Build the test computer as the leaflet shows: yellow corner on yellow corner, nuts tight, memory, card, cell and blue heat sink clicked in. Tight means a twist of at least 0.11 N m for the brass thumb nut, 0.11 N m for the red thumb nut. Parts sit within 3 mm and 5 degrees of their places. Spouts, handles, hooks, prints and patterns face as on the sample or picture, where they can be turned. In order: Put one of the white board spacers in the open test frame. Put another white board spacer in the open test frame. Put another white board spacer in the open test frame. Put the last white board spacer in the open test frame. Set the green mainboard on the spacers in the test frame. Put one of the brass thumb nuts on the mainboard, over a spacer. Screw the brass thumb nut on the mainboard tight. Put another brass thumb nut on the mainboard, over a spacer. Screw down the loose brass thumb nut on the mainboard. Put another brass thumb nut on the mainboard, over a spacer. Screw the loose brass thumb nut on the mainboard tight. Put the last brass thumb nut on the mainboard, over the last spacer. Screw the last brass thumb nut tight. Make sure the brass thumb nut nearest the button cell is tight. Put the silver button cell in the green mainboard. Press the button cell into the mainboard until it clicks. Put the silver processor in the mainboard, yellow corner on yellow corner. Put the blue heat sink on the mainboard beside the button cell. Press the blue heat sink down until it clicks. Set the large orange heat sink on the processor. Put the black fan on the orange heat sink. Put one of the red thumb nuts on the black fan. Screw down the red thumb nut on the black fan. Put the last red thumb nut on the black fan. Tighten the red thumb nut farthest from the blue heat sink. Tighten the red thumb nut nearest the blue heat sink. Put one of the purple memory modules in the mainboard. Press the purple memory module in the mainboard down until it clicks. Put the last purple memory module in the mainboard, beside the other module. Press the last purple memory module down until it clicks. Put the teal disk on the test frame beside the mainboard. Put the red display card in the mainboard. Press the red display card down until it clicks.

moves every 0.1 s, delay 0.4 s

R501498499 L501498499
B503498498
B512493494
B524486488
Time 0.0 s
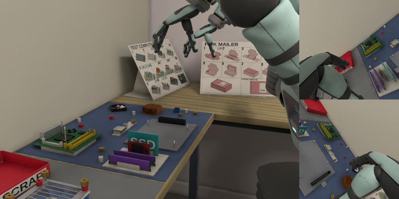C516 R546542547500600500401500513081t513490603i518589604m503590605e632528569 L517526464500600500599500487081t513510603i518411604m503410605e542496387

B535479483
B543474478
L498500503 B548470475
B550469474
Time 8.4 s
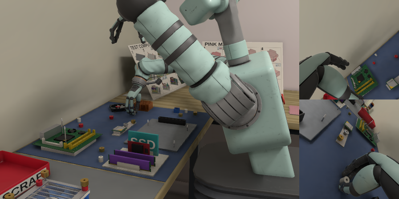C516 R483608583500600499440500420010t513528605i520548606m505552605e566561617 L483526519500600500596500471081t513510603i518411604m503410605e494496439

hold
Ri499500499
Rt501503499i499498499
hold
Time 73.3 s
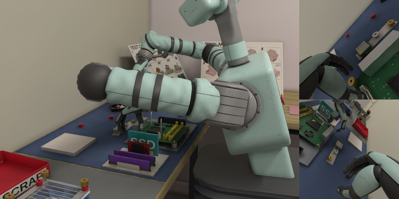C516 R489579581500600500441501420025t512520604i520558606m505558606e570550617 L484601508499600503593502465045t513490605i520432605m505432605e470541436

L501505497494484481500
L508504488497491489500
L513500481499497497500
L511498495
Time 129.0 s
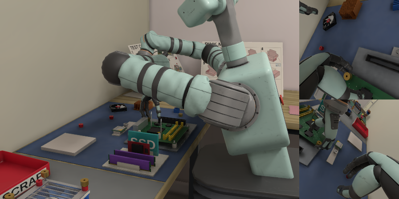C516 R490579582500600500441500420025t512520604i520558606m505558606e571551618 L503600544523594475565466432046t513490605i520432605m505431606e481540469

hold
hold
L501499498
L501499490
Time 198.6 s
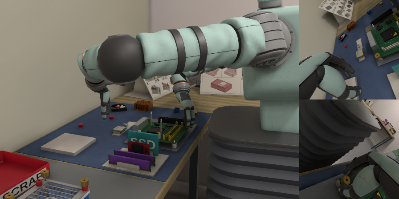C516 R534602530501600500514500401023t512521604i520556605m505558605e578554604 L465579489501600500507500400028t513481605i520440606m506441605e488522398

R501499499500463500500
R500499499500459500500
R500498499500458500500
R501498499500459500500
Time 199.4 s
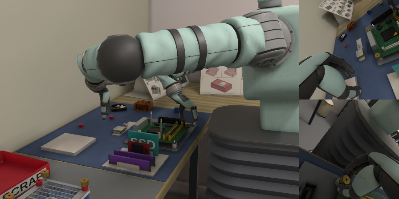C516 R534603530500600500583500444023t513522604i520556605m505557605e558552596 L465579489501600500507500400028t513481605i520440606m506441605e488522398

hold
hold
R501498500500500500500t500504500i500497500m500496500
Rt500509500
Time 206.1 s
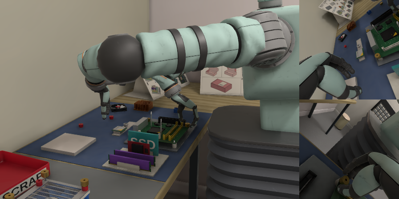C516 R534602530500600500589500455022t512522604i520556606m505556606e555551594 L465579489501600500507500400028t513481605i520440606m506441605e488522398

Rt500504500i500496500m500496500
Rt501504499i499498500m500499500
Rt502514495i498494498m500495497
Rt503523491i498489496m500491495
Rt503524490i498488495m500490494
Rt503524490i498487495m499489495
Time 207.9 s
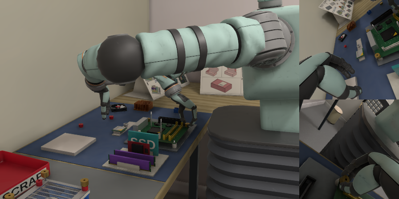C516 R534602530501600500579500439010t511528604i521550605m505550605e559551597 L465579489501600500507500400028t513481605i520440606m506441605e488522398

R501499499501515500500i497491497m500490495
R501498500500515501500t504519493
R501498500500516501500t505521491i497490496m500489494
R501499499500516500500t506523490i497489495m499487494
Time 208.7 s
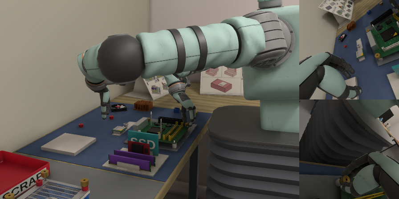C516 R534603530501600501542501409008t509529604i520548605m505551605e571553602 L465579489500600500507500400028t513481605i520440606m506441605e488522398

R499498499500512501500
Rt512522490m501486493
R499498499500502500500
hold
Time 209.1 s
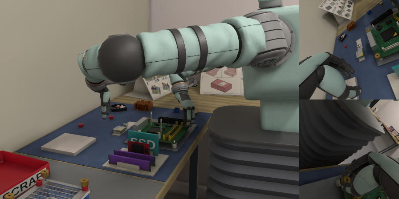C516 R535603530501600501519501402007t507529603i520547604m503551605e577554603 L465579489500600500507500400028t513481605i520440606m506441605e488522398

Rt513522490
Rt507512496i499495498m500492496
Rt499500500i499500500m499500500
Rt500499500i500501500m500501500
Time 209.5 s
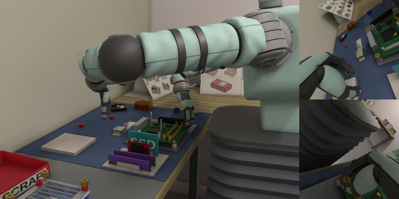C516 R535602530501600500514500401008t507529603i521547604m504552606e579554604 L465579489500600500507500400028t513481605i520440606m506441605e488522398

Rt500498500i500502500m500501500
Rt501498500i500502500m500502500
Rt501498500i500502500m500502500
Rt503495501i499506500m500504500
Rt504496501i499507500m501503500
Rt504497501
Rt503498500i499503500
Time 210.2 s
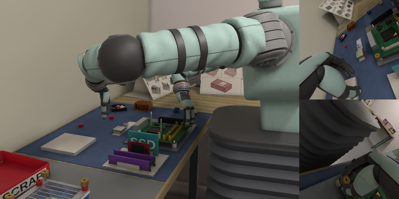C516 R534602530501600500514500401013t507526603i521551605m504554606e579554604 L465579489501600500507500400028t513481605i520440606m506441605e488522398

Rt502499500i500500501
Rt502499500
Ri500499500
hold
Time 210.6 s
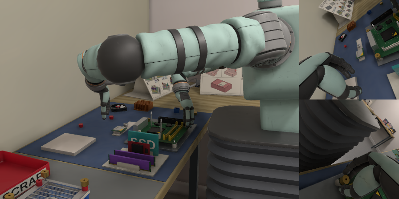C516 R534602530501600501514500401022t510523604i520557605m505557606e579554604 L465579489501600500507500400028t513481605i520440606m506441605e488522398

hold
R501492500t500497500i500503500m500503499
R502484503
R505481514i500503500
R509482527m500501500
R512488539
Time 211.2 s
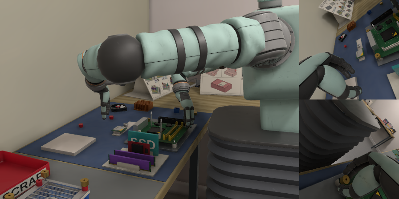C516 R534601530501600501514500401023t513521604i520557605m505557606e579553604 L465579489501600500507500400028t513481605i520440606m506441605e488522398

R515494547
R515498550
R515499550
R515499550
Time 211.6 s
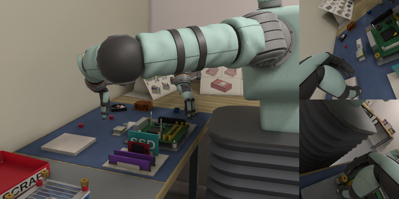C516 R537595539500600501514500401028t512519604i520560605m505560605e587543610 L465579489501600500507500400028t513481605i520440606m506441605e488522398

R515500549
R513504544
R511509536
R508512523
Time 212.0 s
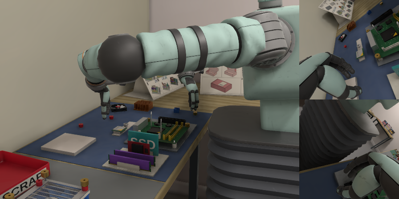C516 R544594564500600500514500401028t512519604i520560605m505560605e601528613 L465579489501600500507500400028t513481605i520440606m506441605e488522398

R504512511501501500500
R502507504
R501501500
hold
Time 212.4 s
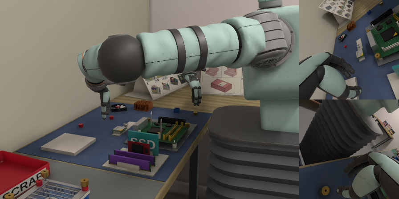C516 R548597579500600500514500401028t512519604i520560605m505560605e607523613 L465579489501600500507500400028t513481605i520440606m506441605e488522398

hold
R501506499
R501513499
R500513498
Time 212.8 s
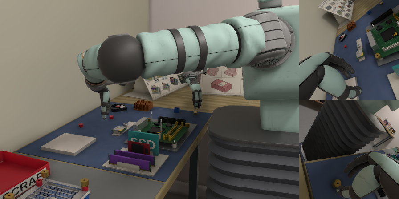C516 R549600581500600500513500401028t512519604i520560605m505560605e607525613 L465579489501600500507500400028t513481605i520440606m506441605e488522398

R500511498
R501509499
R501506499
R501502499
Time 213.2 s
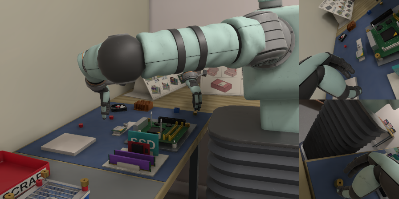C516 R549604581501600500513500401028t512519604i520560605m505560605e607529613 L465579489500600500507500400028t513481605i520440606m506441605e488522398

hold
hold
hold
Rt500505500i500496500m500496500
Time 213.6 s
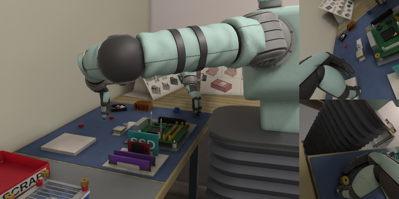C516 R549608581501600500513500401028t512519604i520560605m505560605e606531612 L465579489501600500507500400028t513481605i520440606m506441605e488522398

hold
Ri500496500m500496500
Rt500504500i500496500m500496500
Rt500503500i500496500m500496500
Rt500503500i500496500m500496500
Rt500503500i500495500m500495500
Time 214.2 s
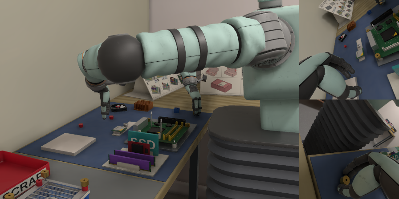C516 R549608581500600501513501401020t513524604i520556605m505556605e606531612 L465579489501600500507500400028t513481605i520440606m506441605e488522398

Rt500504500i500495500m500498500
Rt500499500i500495500m500501500
Ri500495500
Rt500504499i500499499m500497499
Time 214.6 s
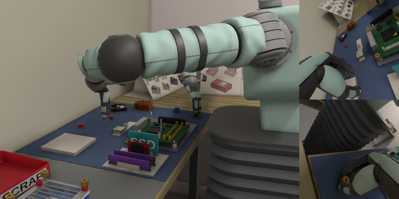C516 R549608581500600501513501401014t513526604i520552605m505552605e606531612 L465579489501600500507500400028t513481605i520440606m506441605e488522398

Rt501507498
hold
hold
Rt500504499i499498500
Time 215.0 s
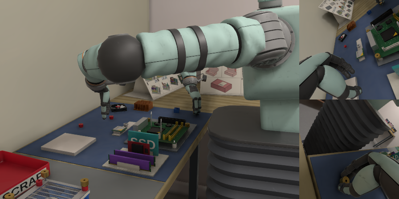C516 R549608581501600501513501401013t512525605i520548606m505553605e606531612 L465579489501600500507500400028t513481605i520440606m506441605e488522398

hold
Rm500497499
R501494499
R500487499
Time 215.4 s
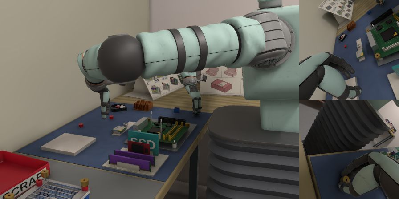C516 R549608581500600501513501401011t513527604i520550605m505552606e606531612 L465579489501600500507500400028t513481605i520440606m506441605e488522398

R498480493
R495474481500501500500
R490477467500502500500
R486486455500503500500
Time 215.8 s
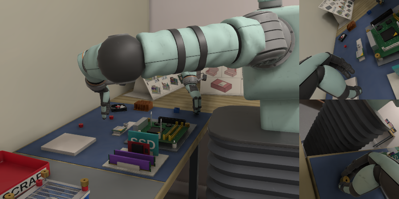C516 R549605581500600501513501401011t513527604i520549606m505552605e607529613 L465579489501600500507500400028t513481605i520440606m506441605e488522398

R484492449499504500500
R483495447499505500500
R483496447499505500500
R483496447499505500500
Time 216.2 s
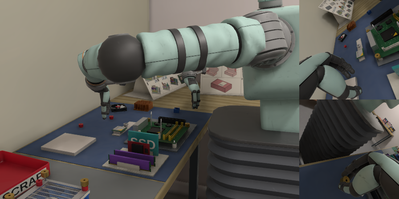C516 R544598568501600501510501401011t513527604i520549606m505552605e603529613 L465579489500600500507500400028t513481605i520440606m506441605e488522398

R483495446500506501500
R483495446500506501500
R484496446499505500500e459530478
R484496446499505500500e458529473
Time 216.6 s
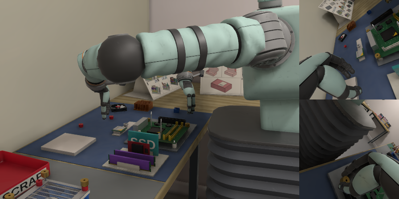C516 R536596542501600501502501400011t513527604i520549606m505552605e590541611 L465579489500600500507500400028t513481605i520440606m506441605e488522398

R483496447500505501500
R483497447500505501500
R484499449499504501500
R486504455499503501500
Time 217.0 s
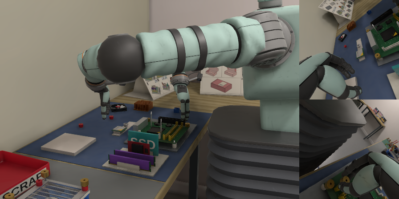C516 R529595521501600501495501400011t513527604i520549606m505552605e571554601 L465579489500600500507500400028t513481605i520440606m506441605e488522398

R490509466499502500500
R495513480500502500500e495516480
R499511492
R501505498
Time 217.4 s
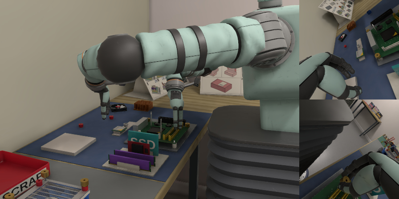C516 R522595499501600501489501401011t513527604i520549606m505552605e554561586 L465579489501600500507500400028t513481605i520440606m506441605e488522398

hold
hold
hold
hold
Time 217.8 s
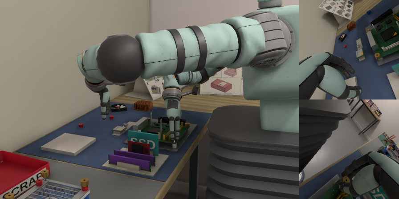C516 R520600493501600501487501401011t513527604i520549606m505552605e552565581 L465579489501600500507500400028t513481605i520440606m506441605e488522398

R501499501497500501500
R501500501495500502500
R501501501
R501501500499500501500
R501502499
R501503500
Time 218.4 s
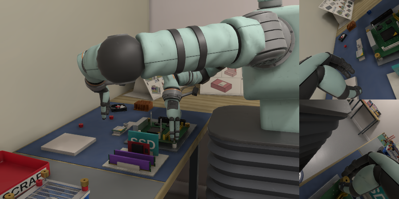C516 R520600493500600498487498401011t513527604i520549606m505552605e555567582 L465579489501600500507500400028t513481605i520440606m506441605e488522398

R501502500
hold
hold
Rt499503500
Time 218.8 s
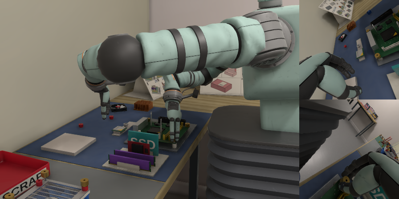C516 R520601493499600496487496401011t513527604i520549606m505552605e556568581 L465579489501600500507500400028t513481605i520440606m506441605e488522398

Rt500501500i500499500m500499500
Rt500499500i500501500m500501500
Ri500502500m500502500
Rt500498500i500503500m500502500
Rt500497500i500503500m500503500
Rt500494500i500507500m500506500
Rt500489500i500513500m500511500
Rt500487500i500515500m500513500
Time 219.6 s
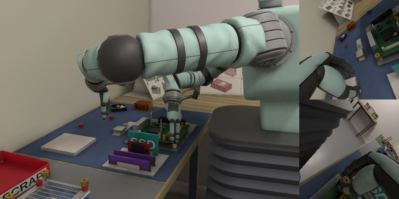C516 R520602493499600496487496401014t513525604i520551606m505553605e556568581 L465579489501600500507500400028t513481605i520440606m506441605e488522398

Rt500491500
hold
Rt500498500
hold
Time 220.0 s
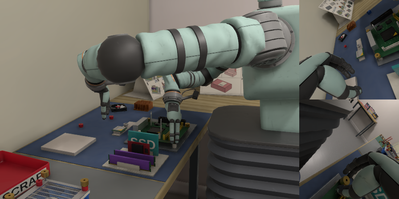C516 R520602493499600496487496401034t513516605i520562606m506563606e556568581 L465579489501600500507500400028t513481605i520440606m506441605e488522398

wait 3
R501498500501499500500
R501497500510497499500
R500495500521495498500
R500495500525494497500
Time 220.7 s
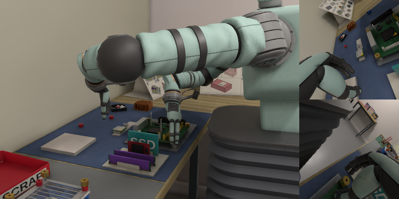C516 R520602493499600496487496401045t513510605i520568606m506568606e556568581 L465579489501600500507500400028t513481605i520440606m506441605e488522398

R502495501524494497500
R511496507515497498500
R518497513
R505498512
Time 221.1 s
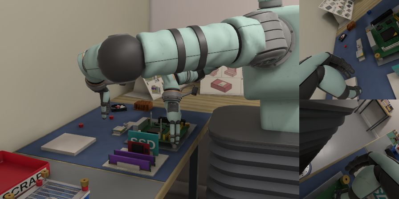C516 R520601494501598521494521403045t513510605i520568606m506568606e542559576 L465579489501600500507500400028t513481605i520440606m506441605e488522398

R486499507e501501501
R475499503m499495499
R474500501500500501500m497491499
R492500491m498491499
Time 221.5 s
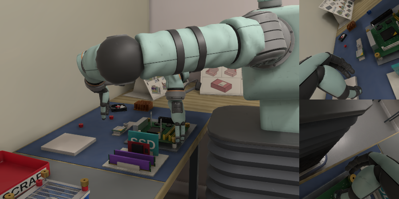C516 R523600498502594534498534406048t513510605i520568606m507574606e538553576 L465579489500600500507500400028t513481605i520440606m506441605e488522398

R515499483i498492500m500498500
R526498496i499497500m500501501
R524498513i500499500
R506499514i500501500m500502500
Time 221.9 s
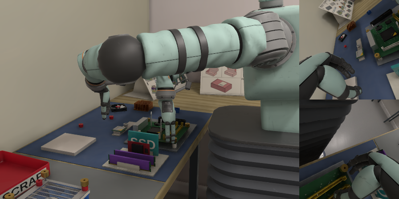C516 R516600497502594534498534406046t513510605i520570606m505567605e536553573 L464580489501600500507500400028t513481605i520440606m506441605e488522398

R485499507
R474500503m500496499e497499496
R474500501m498492499e496500493
R493500492i498495500m499494500
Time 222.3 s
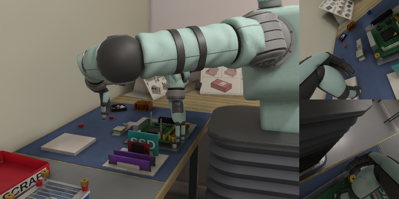C516 R524600498501594534498534406047t513510605i520567606m506572606e538554576 L465579489500600500507500400028t513481605i520440606m506441605e488522398

R515499483i498493500m500499500
R526498496i500498500
R524498513
R506498514
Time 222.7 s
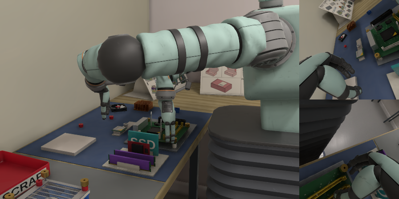C516 R516600497502594534498534406046t513510605i520570605m505568605e536553573 L464580489501600500507500400028t513481605i520440606m506441605e488522398

R485499507
R474500503
R474500501m497493500
R492499492m498493500e495503489
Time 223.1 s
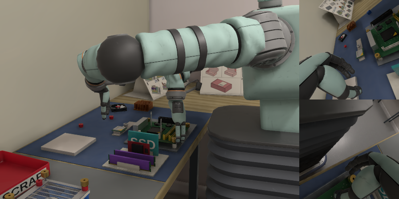C516 R524600498501594534498534406046t513510605i520568605m506571605e538554576 L465579489500600500507500400028t513481605i520440606m506441605e488522398

R515499484i498493500m500498500
R526498496i499498500m501500500
R524498513m501501500
R506499514m500501500
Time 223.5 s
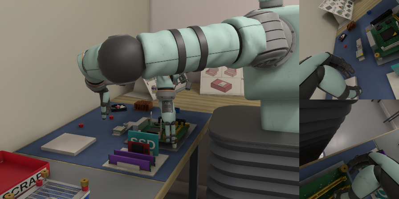C516 R516600497502594534498534406046t513510605i520570605m505568605e536553573 L464580489501600500507500400028t513481605i520440606m506441605e488522398

R485499507
R474499503
R473500501m497492500
R492500491
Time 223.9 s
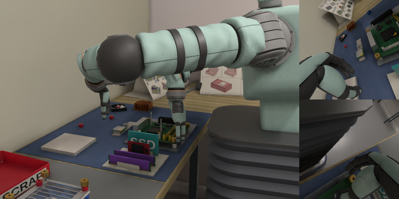C516 R524600498501594534498534406046t513510605i520568605m506571605e538554576 L465579489500600500507500400028t513481605i520440606m506441605e488522398

R515499483i499493500m500498500
R526498496i500498500e504506501
R524498513m500501500e512504516
R506498514i500501500m500501500e508500513
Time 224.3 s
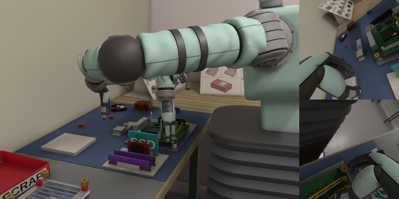C516 R517600495502594534498534406045t513510605i520569606m505567605e536553573 L464580489501600500507500400028t513481605i520440606m506441605e488522398

R485499507e500497502
R474500503e496497496
R474500501m498493499
R492500492m499494499
